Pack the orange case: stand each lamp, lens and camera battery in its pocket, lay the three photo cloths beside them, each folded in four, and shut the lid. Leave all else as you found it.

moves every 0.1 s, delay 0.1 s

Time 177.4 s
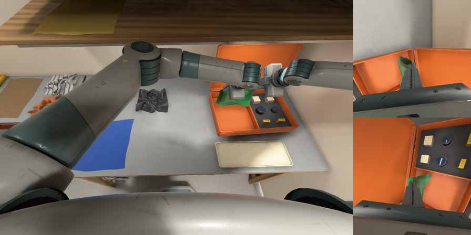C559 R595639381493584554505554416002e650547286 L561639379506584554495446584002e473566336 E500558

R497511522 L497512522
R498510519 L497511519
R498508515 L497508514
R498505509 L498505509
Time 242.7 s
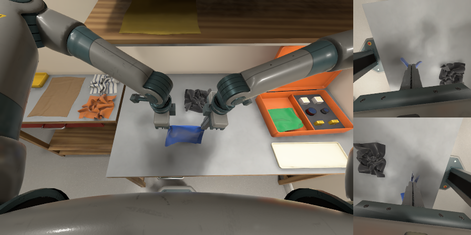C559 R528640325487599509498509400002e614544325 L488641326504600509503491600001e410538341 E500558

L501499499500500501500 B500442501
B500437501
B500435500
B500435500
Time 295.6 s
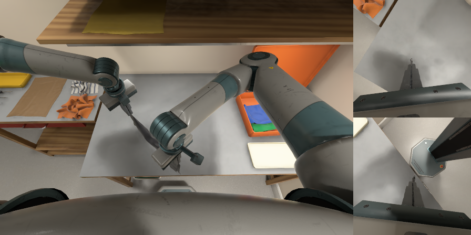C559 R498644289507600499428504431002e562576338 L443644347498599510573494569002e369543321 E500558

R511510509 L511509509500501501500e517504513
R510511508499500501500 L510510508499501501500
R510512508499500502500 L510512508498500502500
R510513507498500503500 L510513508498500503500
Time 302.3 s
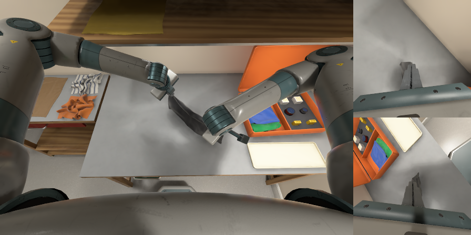C559 R548647322531590530434543438002e603566330 L493647380517588544566456561002e404553340 E500558

R507487506504500496500e492478507 L507487506504500496500
R506490505503500497500 L505490505503500497500
R504493503502500497500 L504493503
hold
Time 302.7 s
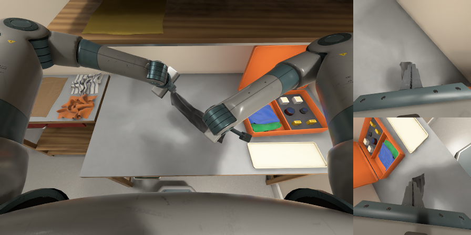C559 R550644324535587534437549440002e601560332 L495643382521585548564451559002e403553339 E500558

L501497500501500499500
R500499499
hold
hold
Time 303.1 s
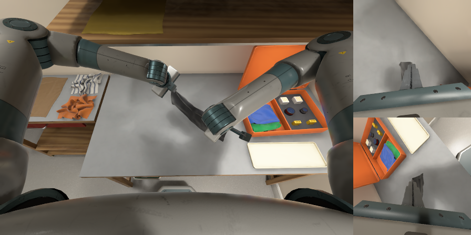C559 R550643324536587535437550440002e600559333 L496643382522585549563450559002e403553339 E500558

L500499499
hold
L501499500
hold
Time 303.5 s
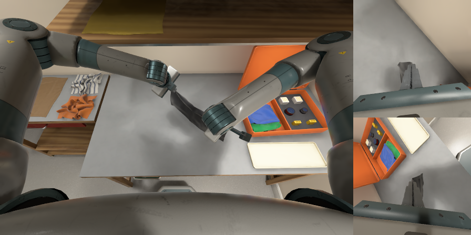C559 R550643324536587535437550440002e600559333 L496643382522584549563450559002e403553339 E500558

hold
hold
L500499499
hold
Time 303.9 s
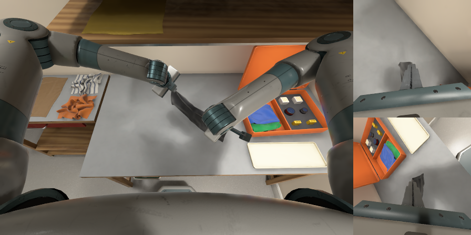C559 R550643324536587535437550440002e600559333 L496643383522585549563450559002e403553339 E500558

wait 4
R499500498 L499500498500500501500
R498501497499500501500 L498501497499500501500
R497503495499500502500 L496503496498500501500
R495505493498500502500 L493505494497500501500
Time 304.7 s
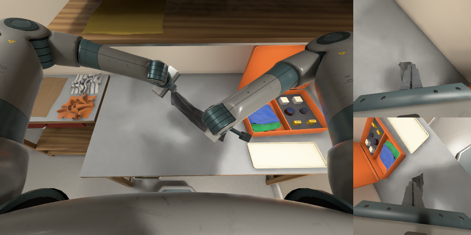C559 R550643324536587534437549440002e600559333 L496643382521585548563451559002e404553339 E500558

R494507491498500503500 L491507493497501501500
R493508490497500503500 L491509492496501501500
R492510489497500503500 L490510492496501501500
R491511489497500503500 L490511491495501501500
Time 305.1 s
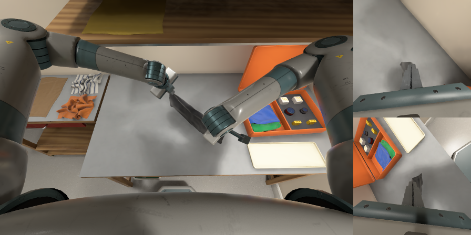C559 R548646321533589532435545439002e600561332 L493646380521587544565454561002e402553339 E500558

R491513489497500503500 L490512490495502501500
R490514489497500503500 L490514490494502501500e498501499
R490514489497500503500 L490515489494502501500e497500499
R489515489497500503500 L490515489495502500500
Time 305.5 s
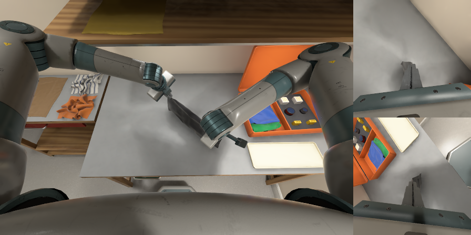C559 R545651318530591528434541437002e599566332 L490651377520590538566459562002e400554338 E500558

R489515488 L488515488496501500500
R488515488 L488515487496501499500
R487516486 L487515486497501499500
R487516486 L486516486498501498500
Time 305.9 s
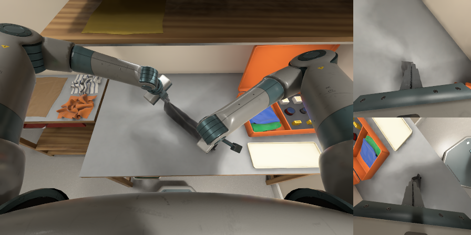C559 R541656314528593526433538436002e596571332 L486656374521592533567462563002e397555337 E500558

R487516486 L487516486499501498500
R487516486500501500500e479516501 L487516486499501498500
R487516486500501499500e478517501 L487516486499501498500
R486516486 L487516486499501498500
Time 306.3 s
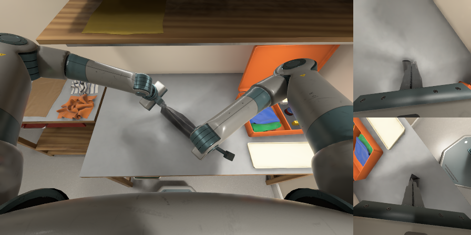C559 R536662310528592526433538437002e590578332 L481662369523592531567461563002e392559334 E500558

R486516485500500499500 L486516486499501498500
R487515485500500499500 L487515486499501498500
R487515485501500499500 L487515485500501497500
R488514486501500499500 L487514486500501497500
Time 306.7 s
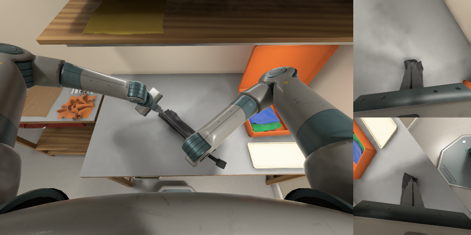C559 R532668306529592526433539437002e582586332 L476668365526592530567461563002e387563331 E500558

R487513487502500498500 L487513486501501497500
R487513487 L488513487501501497500
R487513487502500498500 L488513487
R488512486502500498500 L488512487501500497500
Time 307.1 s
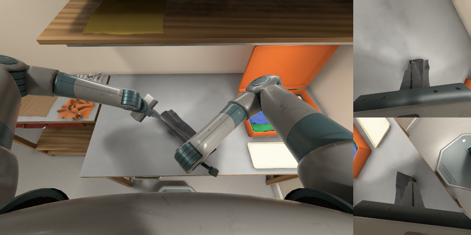C559 R528672302531591527434541438002e574593331 L472672361529591530566458562002e381568327 E500558

R489511487e475510497 L489511487
R490510488502500499500e476505499 L490510488501501498500
R492508492e478499501 L493507491501501498500
R495506494501500499500e483497503 L495505493
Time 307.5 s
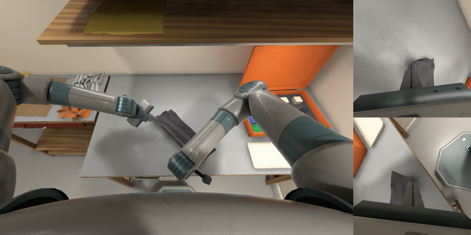C559 R523677298533590530435544439002e565598330 L468677357532589531565455561002e376572322 E500558

Re490496503
hold
L501500499
hold
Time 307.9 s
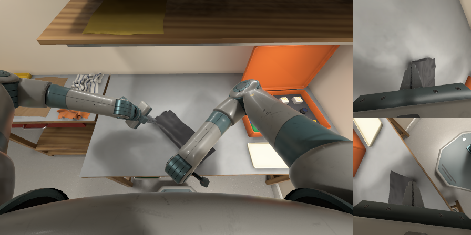C559 R522678297534589530435545439002e561597330 L467678356533589531565454561002e374573320 E500558

hold
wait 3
R502500499
hold
hold
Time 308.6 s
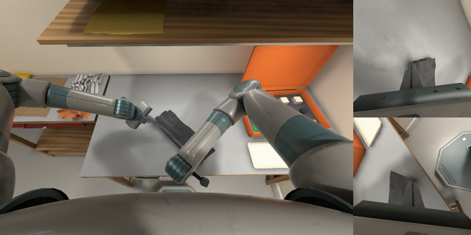C559 R522678297534589530435545439002e561597330 L467678356533589531565454561002e374573320 E500558

hold
R501499499500500500514 L500499499500500500514
hold
hold
hold
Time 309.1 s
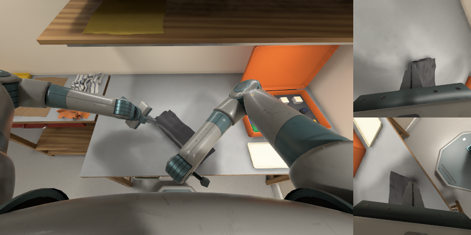C559 R522678297534589530435545439002e561597330 L467678356533589531565455561002e374573320 E500558

hold
hold
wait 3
R500497498 L501496498
R499494497 L499493497
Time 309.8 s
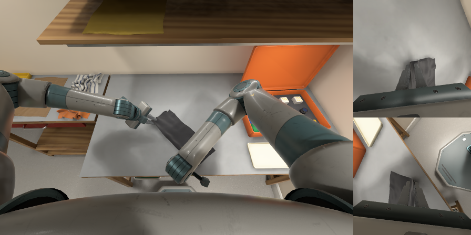C559 R522678297534589530435545439016e561597330 L467678356533589531565454561016e374573320 E500558

R497489496 L497488495
R496484495500499500500e490487507 L496484493500499500500
R497482498499497501500e493481510 L496482492499498501500
R499482503498495502508e502476512 L497482490497496501507
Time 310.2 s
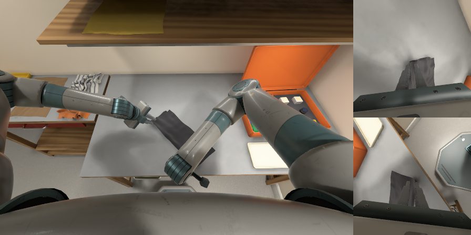C559 R521675296534589530435545439016e559596331 L466675355533589531565454561016e372571319 E500558

R504485512496492504500e519472512 L499485490495492502500
R509488519494489506506e535465512 L503488489493489503508
R512491525493486507500e547459512 L506491488491487504500
R514493529493485508506e555455509 L507492488490486505506
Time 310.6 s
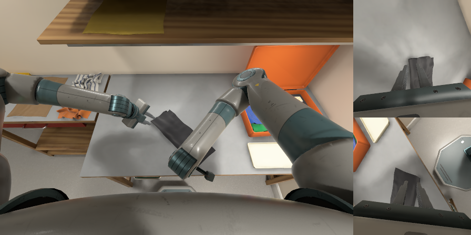C559 R522670299528592529439540432030e564587335 L465670352529591529560459568029e372568320 E500558

R515493530493484508500 L507493487490485505500
R515493531492483508506 L507493487490485505505
R514493530492483508500e567463491 L508493487490485505500
R513494530492483508500e567470485 L508493487490485504500
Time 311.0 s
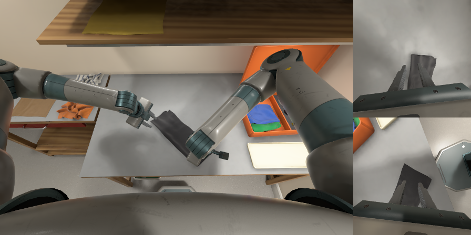C559 R527668309514596524450528418042e582572337 L467668347520595522549471582040e377567324 E500558

R511495529493483507500e557475484 L510495487491484503500
R508496528494482507500 L511497487492483502500
R503497527495482506500e533480488 L513498487493483501500
R501499526495482505503e527486489 L514500487494482500503
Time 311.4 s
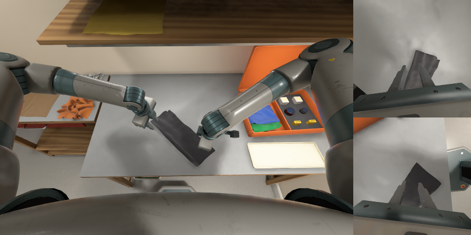C559 R530666320501599517467516407042e601562332 L469666343512598515533482593040e383567328 E500558

R499500526495481505500e520488491 L516500488494482500500
R499501527495481504500e512484496 L517501488494481500500
R498500527495481505500e509488496 L518500488494482499500
R498500526495481504500e509494496 L517501487495482499500
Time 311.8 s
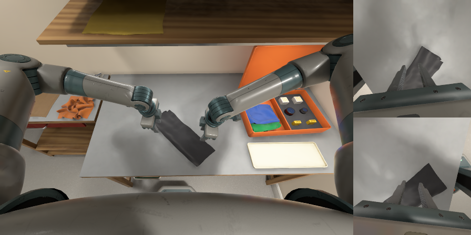C559 R531666329492599510488509401045e609557328 L475666339509599510512489599043e389571331 E500558

R498500525495481504500 L516500487495482499500
R498500524496481504500 L517501487495482499500
R497501522496481504500 L517501489495481499500
R494501519497481504500 L518503491496481499500e516511504
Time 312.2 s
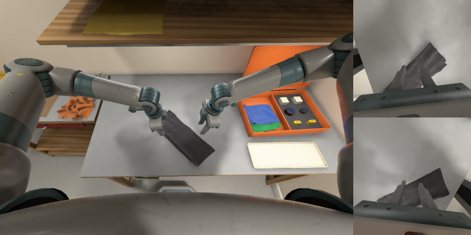C559 R530667338486599501510502401045e610554328 L480667335509600505490496599043e393575332 E500558

R491503515497481504500 L519504493497481500500
R488504511498480503500 L521506495498481500500
R487505508499480503500 L522506496499480500500
R486505506499480503500 L522507497500480500500
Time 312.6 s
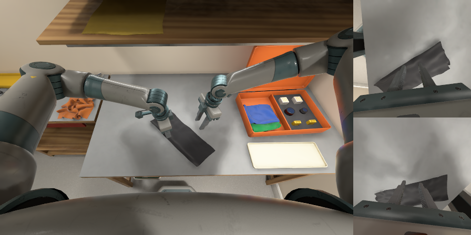C559 R528668344482598493532499405045e607553329 L487668333508600503468500595043e400579333 E500558

R486505505499480503500 L522507497500480501500
R486505505499481502500 L521507497500481501500
R487505505499482502500 L520507498500482500500
R488505504499483502500e484508506 L518506499500484500500
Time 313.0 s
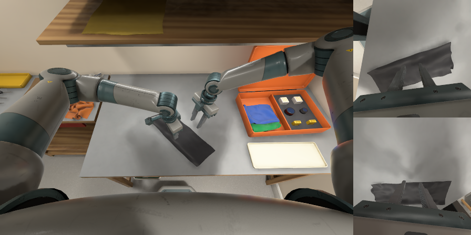C559 R523670347481597487554500416045e602556332 L495671332506600504446500584043e408585334 E500558

R491504503500487502500 L514505498500487500500
R493502502500491501500 L510503499500491500500
L505501498
hold
